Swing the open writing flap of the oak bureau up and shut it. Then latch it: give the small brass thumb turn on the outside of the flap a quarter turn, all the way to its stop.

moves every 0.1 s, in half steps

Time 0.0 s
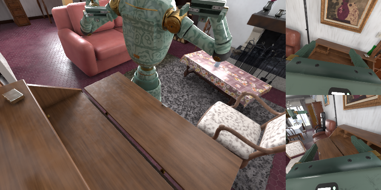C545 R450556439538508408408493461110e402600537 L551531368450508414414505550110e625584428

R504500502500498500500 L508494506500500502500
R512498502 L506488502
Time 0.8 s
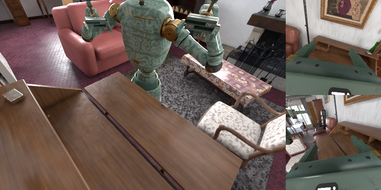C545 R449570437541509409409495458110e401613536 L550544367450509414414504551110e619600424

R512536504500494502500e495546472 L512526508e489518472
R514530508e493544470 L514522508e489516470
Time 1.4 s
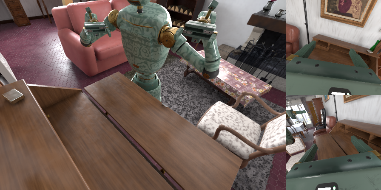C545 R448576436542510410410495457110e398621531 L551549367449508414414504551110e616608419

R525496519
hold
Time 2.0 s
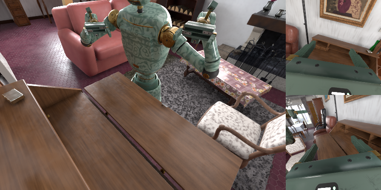C545 R448576436542510410410495457110e398621531 L548549365447508415415504553110e616609419

L451506458496518502500
L437518456492522502500
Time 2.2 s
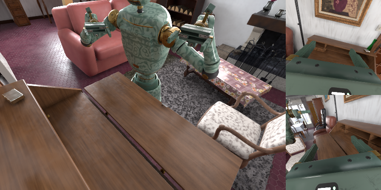C545 R448576436542510410410495457110e398622531 L541551359441507419419505559110e615609418

L431528464484524501500
L431540482478526501500
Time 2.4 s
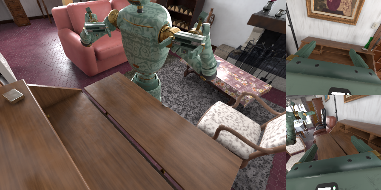C545 R448576436542510410410496457110e398621531 L532556355434503425425509566110e613611418

L434550500476528501500
L439556520474530501500
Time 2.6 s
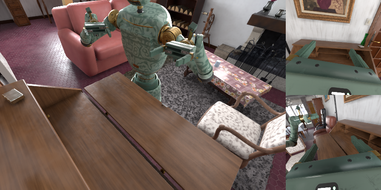C545 R448576436542510410410496457110e398621531 L523564355426498433433515573110e612616420

L445562538474532503500
L452566554476532505500
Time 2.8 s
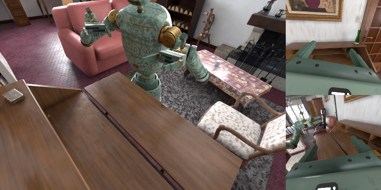C545 R448576436542510410410496457110e398621531 L515572359419493442442521579110e610623424

L460570567478532509500
L467572581480532513500e503514524
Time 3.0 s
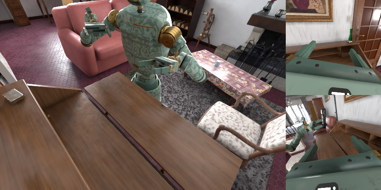C545 R448576436542510410410495457110e398621531 L510580367413486453451526583110e611628431

L479570585483528515500e511502520
L495562578489522518500e483532523
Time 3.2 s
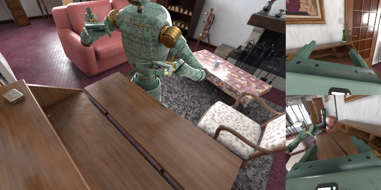C545 R448576436542510410410495457110e398622531 L508587375410479461457529585110e615629439

L504556570491518520500e435578536
L508556572491514522500e404600561
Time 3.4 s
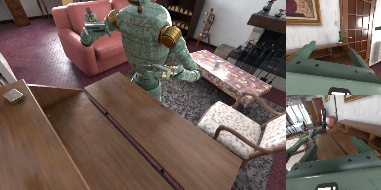C545 R448576436542510410410496457110e398622531 L508593382410472466459528586110e611636449

L515562579495510526500
L528572575501504528500
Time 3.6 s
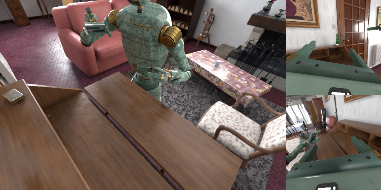C545 R448576436542510410410495457110e398622531 L510600390412464468458526587110e601646465

L536584563505496524488
L536594549511488518500
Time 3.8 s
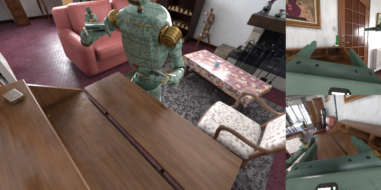C545 R448576436542510410410495457110e398622531 L514609396417458463452520586098e592649482

L537602539516484511481
L535606533520482505500
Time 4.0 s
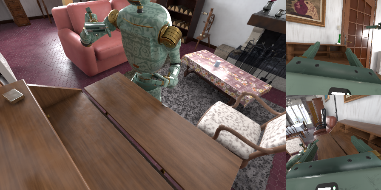C545 R448576436542510410410495457110e398622531 L517619399421459455446513583085e586647496

L533610529522482499489e485492528
L531612529522484493500e508490510
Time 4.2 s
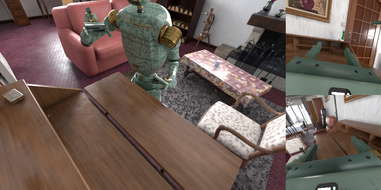C545 R448576436542510410410495457110e398622531 L520631402424464446440507580074e584643505

R525494517 L529614531522484489488e516494501
L527614535522486487500e514498496
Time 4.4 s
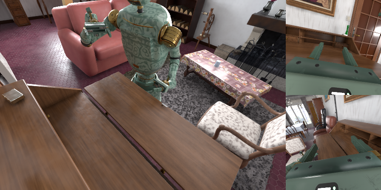C545 R448577436542510410410496457110e398622531 L523642405426472438435503576062e585638510

L525612537525488485488e510500494
L525604539523492483500e506504490
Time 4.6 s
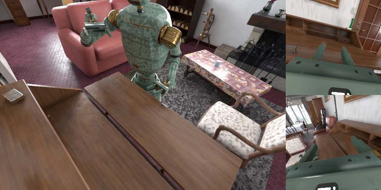C545 R448576436542510410410496457110e398622531 L526654409428482433432501573050e587635514

L525598539521494481500e508508486
L521582535517496485500e511512480
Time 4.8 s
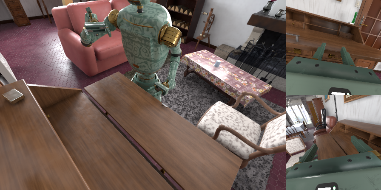C545 R448576437542510410410495457110e398622531 L527658411429487431431500572050e587633516

L521580531517496485500e509514480
R504500496502498500500 L500502496502500500500
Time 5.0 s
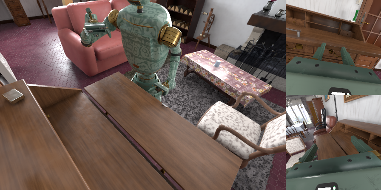C545 R448577436543510410410496457110e398622532 L529662413429489431430500572050e587632517

hold
R502498502500500500500
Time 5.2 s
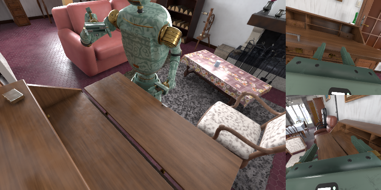C545 R448576436543510410410495456110e398621531 L528658411429487431430500572050e587632516

L498502502
R504498502
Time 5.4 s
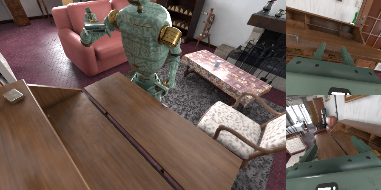C545 R448577436543510410410496456110e398622531 L527658411429487431430500572050e587632516

hold
L504504508
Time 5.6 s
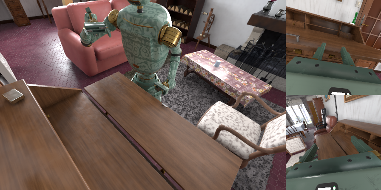C545 R448577436543510410410496456110e398622531 L528658411429487431430500572050e587632516

R506498502 L508506512
R506498502 L519512523
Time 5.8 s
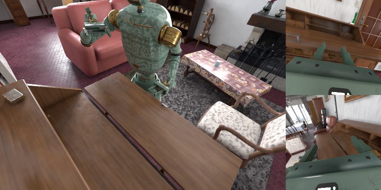C545 R448577436543510410410496456110e398622531 L528658412429487431430500572050e587632517

L527522531504500496500
L523540527508500492500
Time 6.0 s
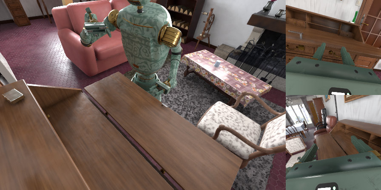C545 R448577436543510410410496456110e398622531 L531660415429490430430500572050e588629519

L513554516510498490500
L504552506508498492500
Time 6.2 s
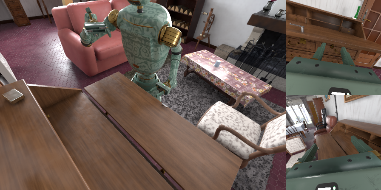C545 R448577436543510410410496456110e398622531 L532666416429495429429500571050e588629519

L498538502506500494500
L498522502
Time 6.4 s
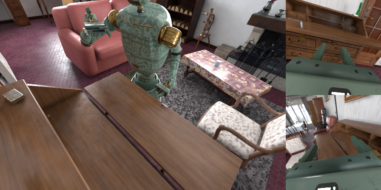C545 R448577436543510410410496456110e398622531 L532669416429498429429500571050e587630518

L500512504
hold
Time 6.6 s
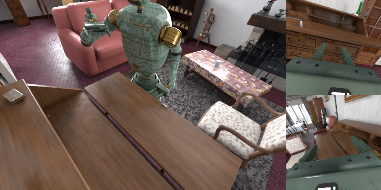C545 R448577436543510410410496456110e398622531 L532669416429498429429500571050e587630518

hold
L502506504
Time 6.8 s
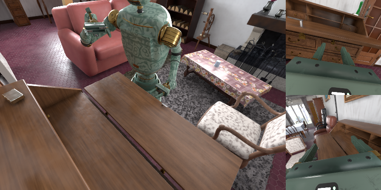C545 R448577436543510410410496456110e398622531 L532669416429498429429500571050e587630518

L502506504500500500497
L498506502
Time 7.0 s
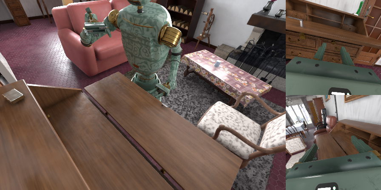C545 R448577436543510410410496456110e398622531 L532669416429498429429500571047e587630518

L492508496500502500494
L479508481
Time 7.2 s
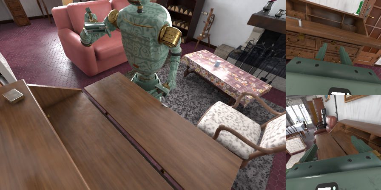C545 R448577436543510410410496456110e398622531 L530670414429498430430501571041e587631517

L463508465502500500497
L459506463
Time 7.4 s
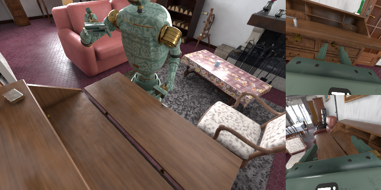C545 R448577436543510410410496456110e398622531 L526670410429498429429500571038e586634514

L467504471
L483506483
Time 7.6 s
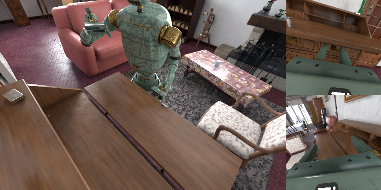C545 R448577436543510410410496456110e398622531 L522670406429498429429500571038e585637511

L492506494
hold
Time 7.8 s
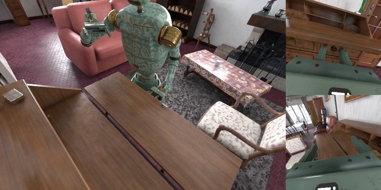C545 R448577436543510410410496456110e398622531 L522670406429499429429500571038e585638510

hold
L502506506500502502462
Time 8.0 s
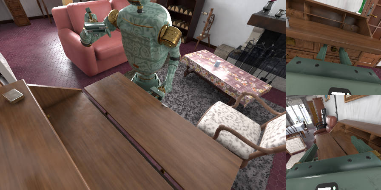C545 R448577436543510410410496456110e398622531 L522670406429498429429500571038e585638510

hold
L502506504500500500500
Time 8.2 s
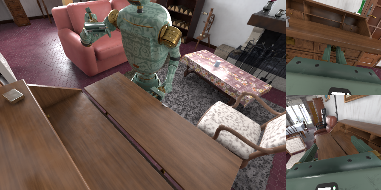C545 R448577436543510410410496456110e398622531 L522670406429498430430500571017e585638510

hold
hold
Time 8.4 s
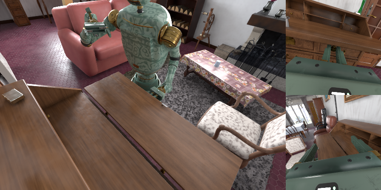C545 R448577436543510410410496456110e398622531 L522670406429498430430500571017e585638510

L502502504
L502498504
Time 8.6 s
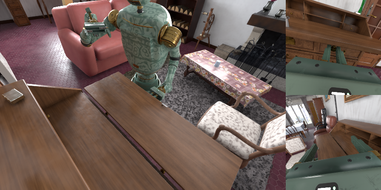C545 R448577436543510410410496456110e398622531 L522670406429499430430500571017e585638510

L502480504496500504500
L504452506492500510500
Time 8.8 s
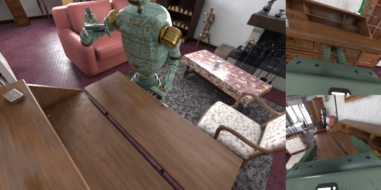C545 R448577436543510410410496456110e398622531 L522668406429498430430500571017e586638511

L502418504485500516500e509518468
L496390500481500519500
